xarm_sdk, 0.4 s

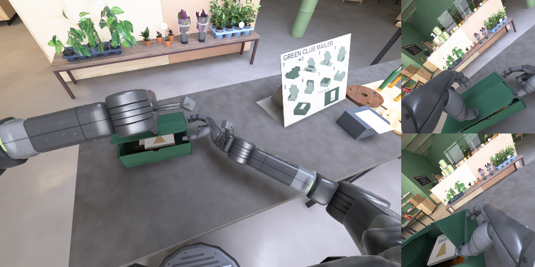R 539 -50 82, 30 90 -31, 95 -31 0, 78, tips 15 0 125, 24 93 126, 6 93 126, -10 40 66, -21 39 60. L 478 54 213, 23 1 -97, -97 -6 -23, 58, tips 14 -10 125, 24 -83 125, 6 -83 125, -10 -40 66, -21 -39 59. Base. Head -10 48. Camera 90 -14 596, 63 -12 -77, -17 -98 1
right.set_servo_cartesian([539.0, -50.4, 82.5, -179.2, -72.1, 71.0])
right.set_gripper_position(694)
right.move_thumb(15.5, -0.4, 124.7)
right.move_index(23.7, 93.2, 125.5)
right.move_middle(5.9, 92.8, 125.5)
right.move_ring(-10.2, 40.2, 65.9)
right.move_little(-21.2, 38.9, 59.5)
left.set_servo_cartesian([478.0, 54.4, 213.2, -166.8, -0.2, -86.3])
left.set_gripper_position(511)
left.move_thumb(14.5, -10.5, 124.7)
left.move_index(23.5, -83.4, 125.0)
left.move_middle(5.8, -83.0, 125.1)
left.move_ring(-10.2, -40.4, 65.5)
left.move_little(-21.3, -39.2, 59.3)
base.move(0.0, 0.0, 0.0)
head.move(-10.0, 48.0)

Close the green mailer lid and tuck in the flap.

right.set_servo_cartesian([539.6, -50.6, 82.5, -179.2, -72.1, 71.0])
right.set_gripper_position(691)
right.move_thumb(14.2, 0.7, 123.6)
right.move_index(23.6, 93.2, 125.5)
right.move_middle(5.9, 92.9, 125.5)
right.move_ring(-10.2, 40.3, 65.7)
right.move_little(-21.6, 38.8, 59.6)
left.set_servo_cartesian([477.2, 54.8, 169.7, -161.4, -0.2, -86.3])
left.set_gripper_position(537)
left.move_thumb(14.6, -8.2, 125.1)
left.move_index(24.0, -83.9, 125.0)
left.move_ring(-10.3, -40.4, 65.7)
left.move_little(-20.9, -39.2, 59.3)
base.move(0.0, 0.1, 0.0)
